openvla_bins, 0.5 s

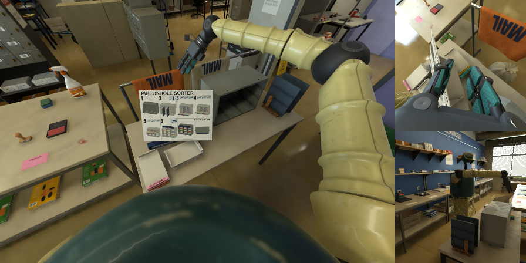R -72 -348 743, -60 50 63, 49 -40 78, 40. Base. Head 8 51. Camera 766, 0 -62 -78

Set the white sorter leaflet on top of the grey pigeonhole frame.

120 139 129 95 91 72 91 128 128 128 128 128
